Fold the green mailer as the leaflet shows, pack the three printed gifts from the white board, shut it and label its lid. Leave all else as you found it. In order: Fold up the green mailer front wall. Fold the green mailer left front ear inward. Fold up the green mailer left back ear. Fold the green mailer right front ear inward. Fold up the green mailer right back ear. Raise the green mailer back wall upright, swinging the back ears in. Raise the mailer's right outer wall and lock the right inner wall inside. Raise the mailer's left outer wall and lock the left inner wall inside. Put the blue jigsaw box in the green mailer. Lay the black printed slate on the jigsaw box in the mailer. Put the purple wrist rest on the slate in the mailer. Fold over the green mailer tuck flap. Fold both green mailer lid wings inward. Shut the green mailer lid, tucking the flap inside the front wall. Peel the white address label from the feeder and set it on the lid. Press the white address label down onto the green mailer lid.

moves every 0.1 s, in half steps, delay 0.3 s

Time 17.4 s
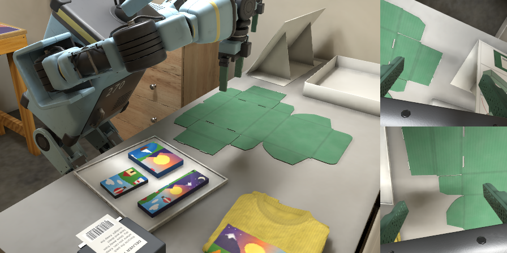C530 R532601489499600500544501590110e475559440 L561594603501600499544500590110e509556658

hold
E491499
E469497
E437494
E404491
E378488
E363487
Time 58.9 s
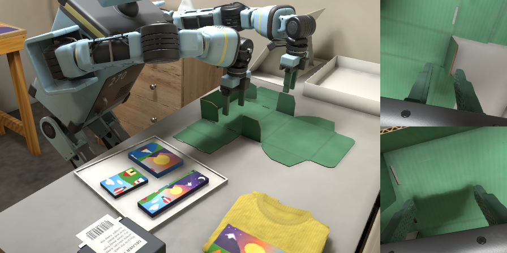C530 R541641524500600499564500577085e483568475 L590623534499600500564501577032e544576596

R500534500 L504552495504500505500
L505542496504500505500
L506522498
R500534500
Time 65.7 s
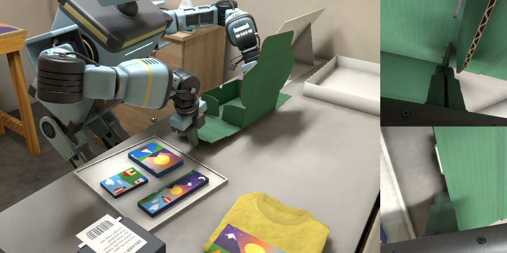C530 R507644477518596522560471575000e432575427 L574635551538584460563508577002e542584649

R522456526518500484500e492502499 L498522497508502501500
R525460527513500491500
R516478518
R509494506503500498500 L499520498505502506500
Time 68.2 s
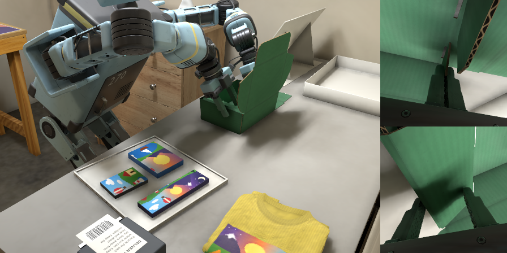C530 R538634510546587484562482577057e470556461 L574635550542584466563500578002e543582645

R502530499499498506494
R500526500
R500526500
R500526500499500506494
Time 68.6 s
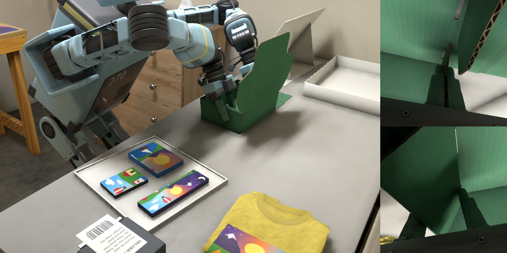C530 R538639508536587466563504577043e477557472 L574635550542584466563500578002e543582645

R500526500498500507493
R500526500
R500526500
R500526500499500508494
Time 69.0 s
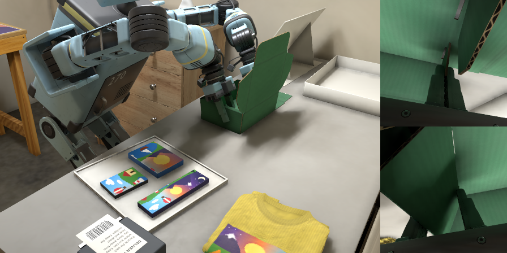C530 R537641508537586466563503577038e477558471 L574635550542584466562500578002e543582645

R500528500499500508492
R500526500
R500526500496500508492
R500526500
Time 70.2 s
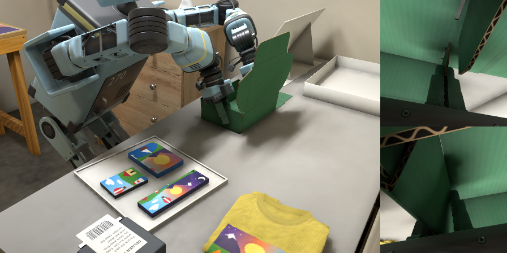C530 R536643507537587466563504578021e477558470 L574635551542584467562500578002e543582645

R502514499496500508495
R500514497498500507495
R500512497
R499512496
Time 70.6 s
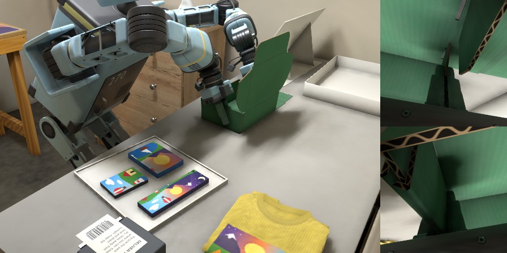C530 R535643506536587466563504578010e476558470 L574635551543584467562500578002e543582645

R498512494498500504500
R498510494500500503500
R498510494500498503500
hold
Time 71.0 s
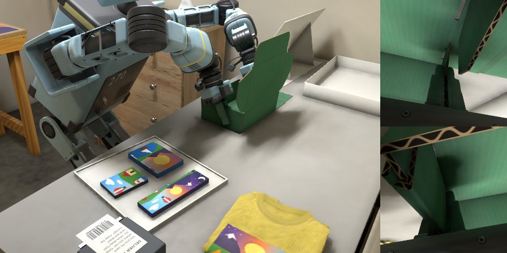C530 R535643506537587467563503578009e476558469 L574635551542584467562500578002e543582645

R498510494500498503500
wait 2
R498520494498498504508
R498528494
R497536492498500507508
R497542492
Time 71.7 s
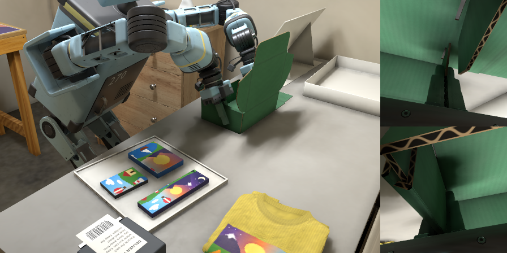C530 R535643506537587467563503577009e476558469 L574635551542584466562500578002e543582645

R497544492
R498546491
R500544490
hold
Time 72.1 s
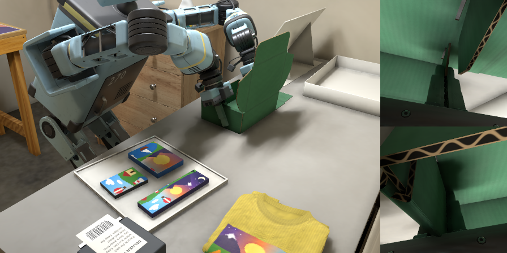C530 R535645506535588468563503577010e477559468 L574635551542584467562500578002e543582645

hold
hold
L496518495
hold
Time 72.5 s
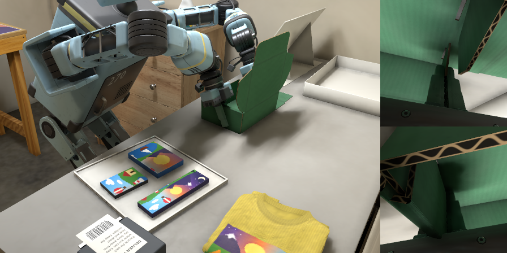C530 R535645506534589469563503577010e477560468 L574636551543584467562500578002e543582645

hold
hold
R502540489493498498500
hold
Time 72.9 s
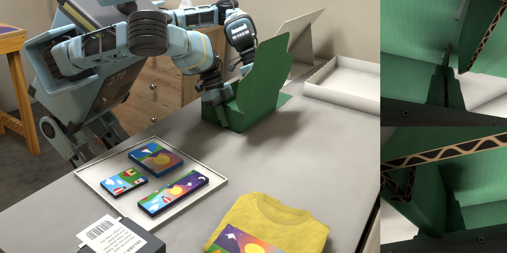C530 R535646506534589469563503577010e477560468 L574636551543584466562500578002e543582645

hold
hold
hold
hold
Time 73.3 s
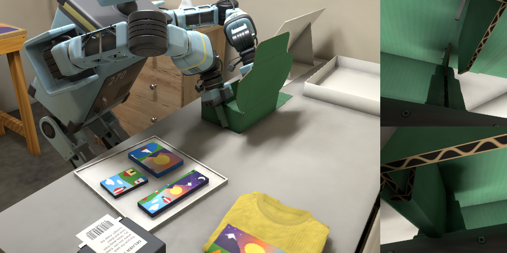C530 R535646506534589469563503577010e477560468 L574636551543584466562500578002e543582645

L500510497502502503528
L503504498500500500500
L508498497
L504498499502500503500
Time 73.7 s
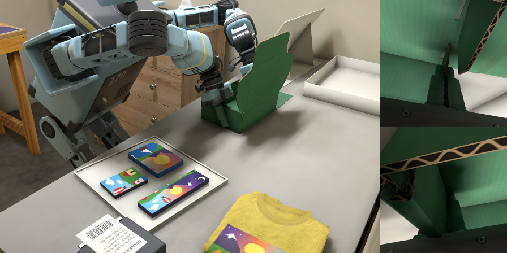C530 R535646506534589469563503577010e477560468 L574636551543584466562500578002e543582645

L501490502508500511500
L495482504514500519500
L492476503519502523500
L491476504521502525500
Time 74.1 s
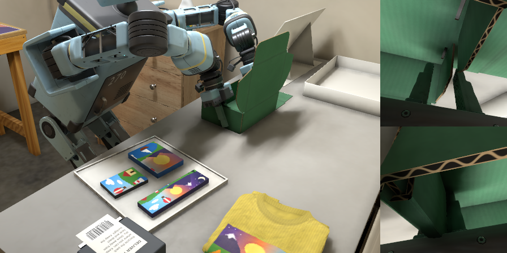C530 R535646506534589469563503577010e477560468 L574635551542585468562500579030e543582645

L494474505518500524500
L494474505518500524500e503476468
L495474506519498523500e502474466
L499472508519492523500e503478463
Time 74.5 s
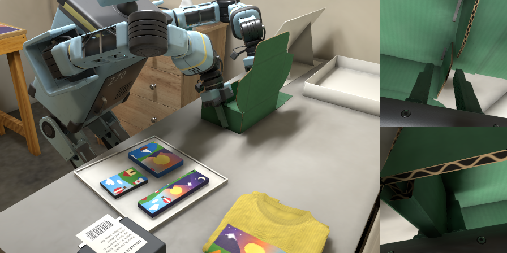C530 R535646506534589469563503577010e477560468 L571629552526594479563500578030e544578640

L502472509515486521500e502482469
L506474508511484519500
L506484505508490511500
hold
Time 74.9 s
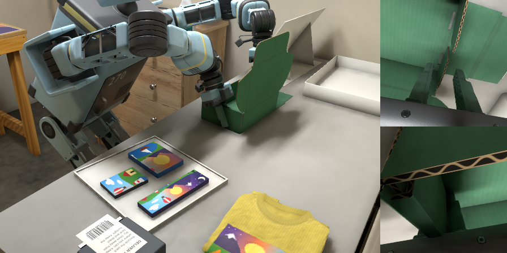C530 R535646506534589469563503577010e477560468 L570622554509599493560500580030e545573633

hold
hold
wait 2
L506506498
hold
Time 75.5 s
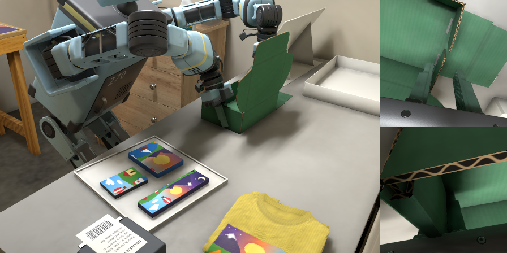C530 R535646506533589469563503577010e477560468 L570619555503600498555500584030e545571629

hold
R502538489
hold
R502536489492498496490 L506504498500498500470
R502522493495500494500 L512504499501496502500
R502506496500502490500 L516504501501494502500
R502504489500500490500e492492493 L517502500501492502500
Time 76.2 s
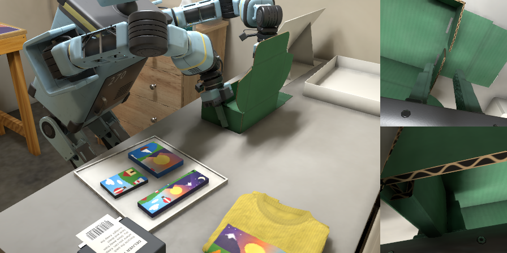C530 R535646506533589469563503577010e477560468 L570619555503600498554500584030e545571629

R501504477497498492500 L517500503501490502500
R501504457496496495500 L517500503501492502500
R500506440496492498500 L516502501501492502500
R499506424496488498500 L514502499502492503500
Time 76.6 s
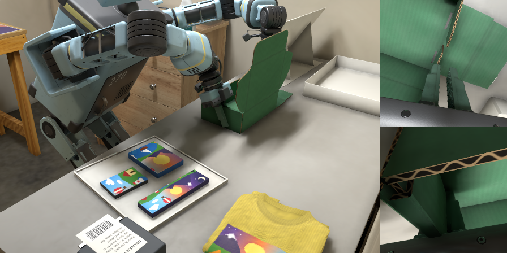C530 R535645506537588471563499577009e476559467 L573620556502600499550500587004e545571628

R499506414498486497500e454522427 L514504502501492502500
R500506406498486497500e446526423 L508514501
R499506404498486497500 L504522499500498500500
R498504407495486496500 L502526499
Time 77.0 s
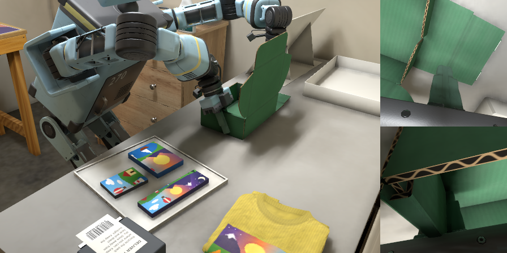C530 R535645493539588473558500582009e470559459 L577620556500600500544500590000e545571627

R498504410496488498500e443532440 L500526500
R498506420498490497500 L500528500
R499506434498490497500 L499528498
R500506453498492497500 L500528500
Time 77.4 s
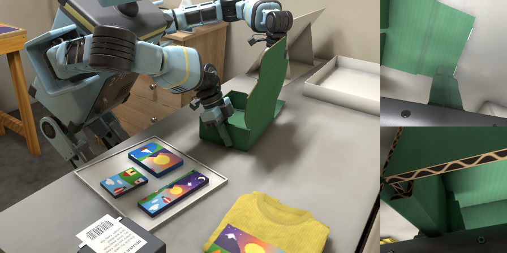C530 R535645474541588477549500587009e459563445 L577624556500600500543500590000e546573627

R499508468 L500526500e501508502
R497510480 L500528500e501508502
R499512488 L500526500e502506499
R500512493498498497500 L502516499
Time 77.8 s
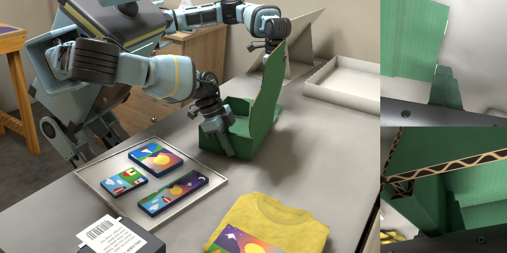C530 R535645463543588480544500590009e450568437 L577630556501600500543500590000e546576627

hold
hold
hold
hold
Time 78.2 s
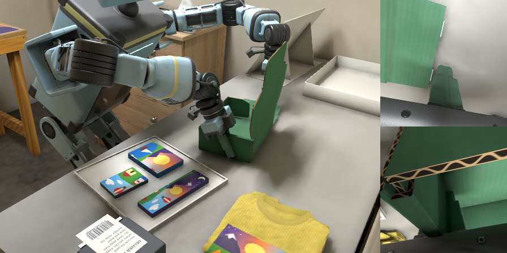C530 R535645462542589480544500590009e450568436 L577634556500600500543500590000e547577627

hold
L497500500
L497498500
hold
L499500498
hold
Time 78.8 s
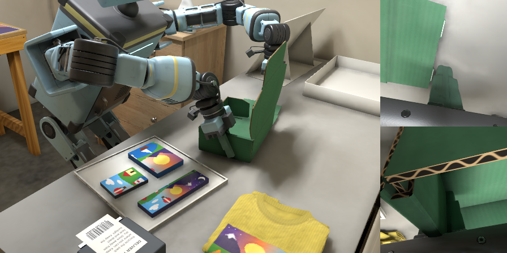C530 R535645462542588480544500590009e450568436 L577634556500600500543500590000e546577627

hold
R498512491503500498500 L507534500495502504500
R497512492510498500500 L513564501489502506500
R497510492509498498500 L508560497489500506500
L498536491491500504500
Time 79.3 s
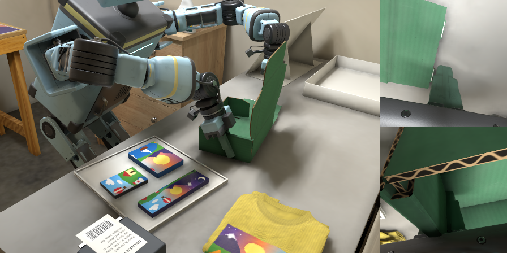C530 R534646462542589480544499590009e450568436 L577634556500600499543501590000e546577627

R496508495502500499500 L493516483489500506500
L492502479483500507500
L493484483474500512500
L493472488467500517500e495510534
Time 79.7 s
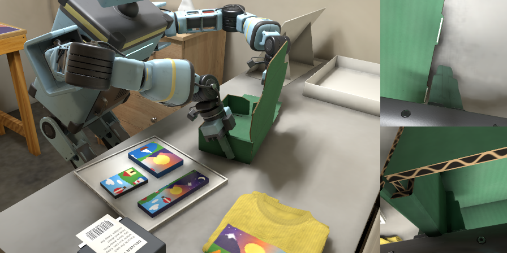C530 R534646462542590485543494590009e448570435 L578645555496600492544509590000e547584629

R498508497496500501500 L494460485458500521500e492512540
R498508497492500503500 L492454479454500522500
R499508498490500503500 L489452478460500520500
R499508498490500503500 L488450474469500515500
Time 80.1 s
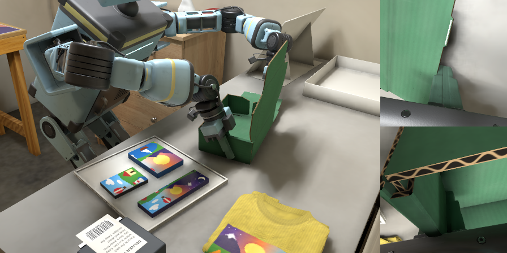C530 R534646462542590485543494590009e448569435 L576641551486595471541533585000e547587634

L486454468478498511500
L485462466486498508500
L491478477492500503500
L496494491
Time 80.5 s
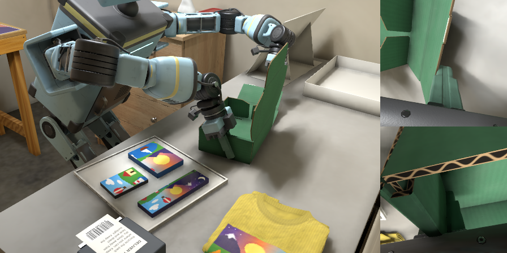C530 R534646462539590480543501590009e450568436 L574630546474580446535560572000e545591640

L499500498
hold
L500500497498500501520
L491492482494496499500
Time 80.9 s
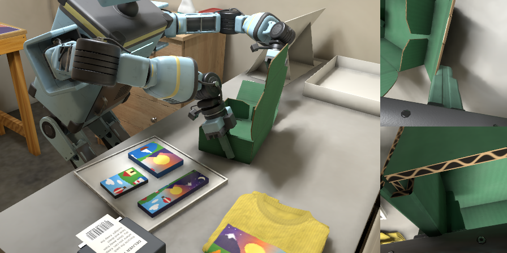C530 R534646462539590480543502590009e451568437 L572626543472577442534564569000e546591639

L482484461489492496540
L478490447487490492528e500492497
L478502439487488492524
L475506432490488490500
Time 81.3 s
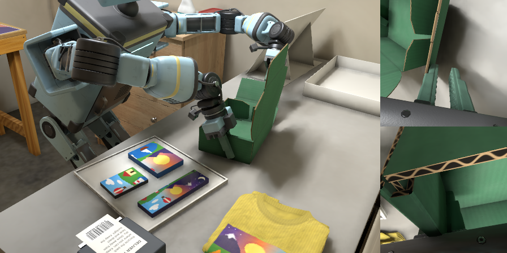C530 R534646462539590480543502590009e451568437 L570625540474575439533566568025e545591639

L471510427494488489500
L469512421498488487500
L472518421503488483500e509474441
L481518437519488471500
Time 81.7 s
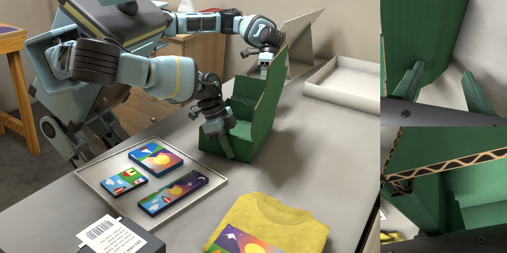C530 R534646462539590480543502590009e451568437 L565625526485571431532569565056e546590637

L490518456538486460500
L497522475547488453500
L501528492550490450500
L502536496553494454500e476450396
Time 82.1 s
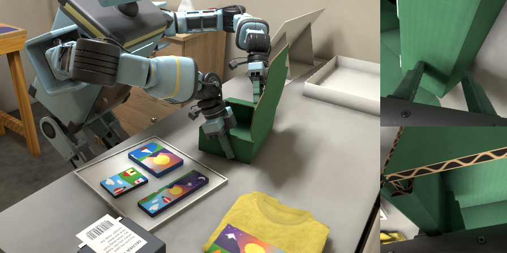C530 R534646462538590479544502590009e451568437 L560628512504578437537557573056e548584625

L503540498550496460497e471466397
R500506497 L507540502535498474497e478486427
L505544506521500487492e490506460
L508538511512500496500
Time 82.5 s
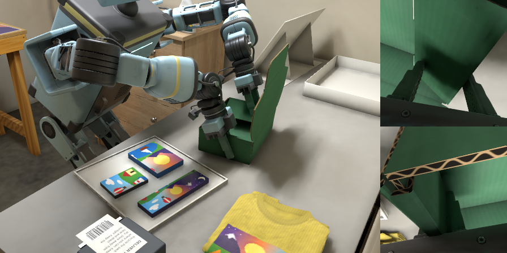C530 R534646462538590480544502590009e451568437 L559633509538588471544511589055e544570604

L504534509507500500490
L507522512504500499489
L504512509502500499490
L507504512502498499490
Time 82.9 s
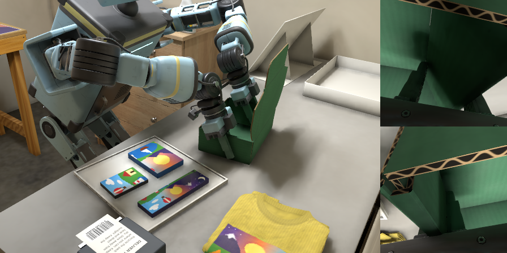C530 R534646462538590480544502590009e451568437 L561640511546587484544494590041e541569593

L508504514503498500490
L509504513503498500490
L508504511504498499490
L506504508504498499490
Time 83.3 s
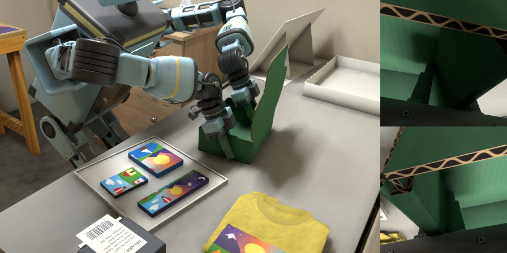C530 R534646462538590480543502590009e451568437 L561641513546587482544496590025e542570595

L506504505503498500492
L504504502504498499494
L502504503504498499495
hold
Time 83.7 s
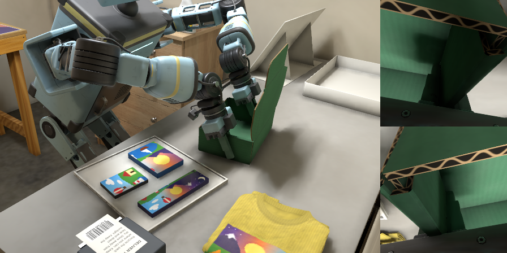C530 R534646462538590480543502590009e451568437 L562641514545587480544498590009e543570598

hold
L504512502508500497508
L503522500
L502530503
L501538502509498498508
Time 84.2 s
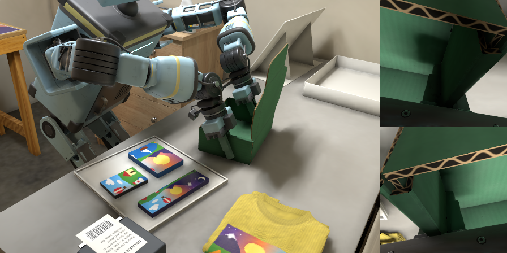C530 R534646462538590480543502590009e451568437 L562641514544587479544499590009e543571599

L502540503
L501540502
L504540502505498496500
hold
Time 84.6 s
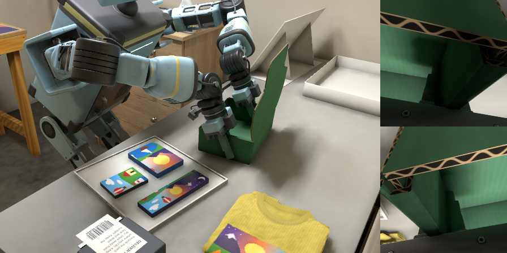C530 R534646462538590480544502590009e451568437 L562643514544588481544498590010e543572598

hold
hold
R507500500498500491521 L504538502504498492490
R510492500498500487500
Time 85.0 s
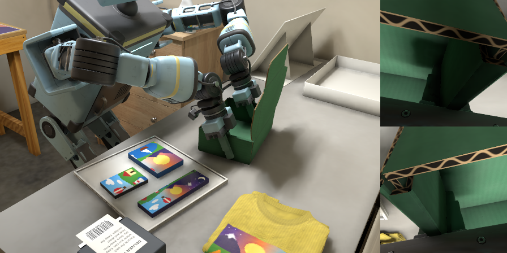C530 R534646462538590480544502590009e451568437 L562643514543588481544498590010e543572598

R512484499498500487500
R505480496
R494454499504500505500e487474502
R485430503507500517500e485462506
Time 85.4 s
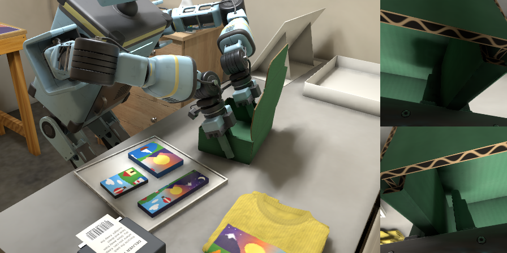C530 R535645462542588479543500590030e450568437 L562643514543588481544498590009e543572598

R479416508511500522500e484458509
R469420508511500522540e481466504 L504534502504500492521e497504485
R442446498507504517540e460492482 L504516502501500494500
R418474486504508509540e437520462 L506498501496500498500
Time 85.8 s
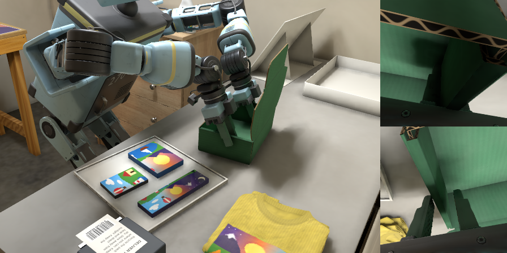C530 R533632463536592482544500590030e448563437 L562643514543588481544498590009e543572598

R404488481504510505540e424530457 L506486501
R399490480505514506540e421532461 L504474502
R397494479506518508540e423534467 L494450505502498503500
R399500478507522510540 L486428508508498514500
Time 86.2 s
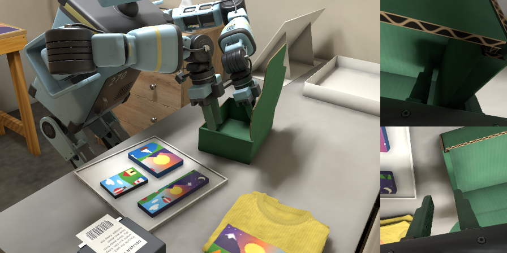C530 R518622462526596487547500588038e439561433 L562643514541589479544500590030e543571599

R399506478508526511535e425534479 L478414511511500522500
R402514478507526512500e427540482 L477416517511504522540
R419536481506522511500 L497434530508522504540
R442552486506518508500 L518456544505540484540
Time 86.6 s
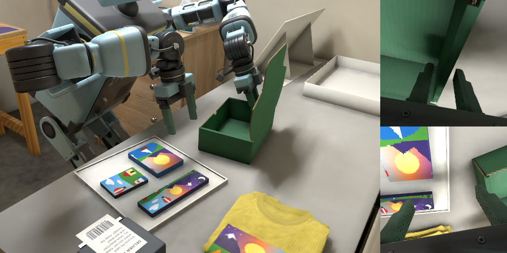C530 R499620459520597488557499582089e421568426 L560633515538591482543500590030e542566601

R468540494 L531466552504548475527
L533468548503550473500e500488577
L536468543503550473500e497492574
L539470536505548474500e497500564
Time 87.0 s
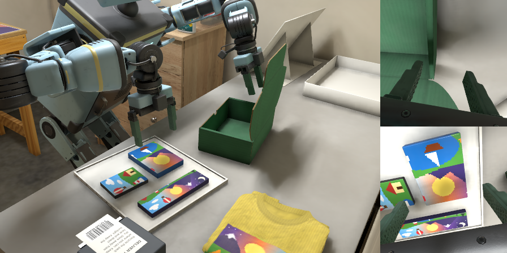C530 R480628455511599490571499571109e407576423 L560617523534592481561493579067e542560609

L547472527509548471500e496502552
L553474518510546470500
L560476508512544469500
R500500500500502500500 L566478499513544468500
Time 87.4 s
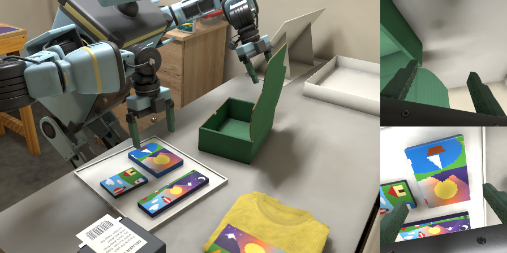C530 R480628455510599490571500571109e406577423 L568610532544585469583476551072e541559625

L570480493516544468500
L570480491517542465500
L572480489515542467500e502504499
L566480491515540469500
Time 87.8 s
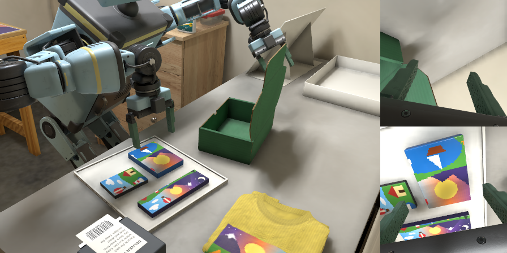C530 R480628455510599490571500570109e406577423 L580605534550577462586455522072e541561631

L541486495509524478500
hold
hold
L498500501500500500500
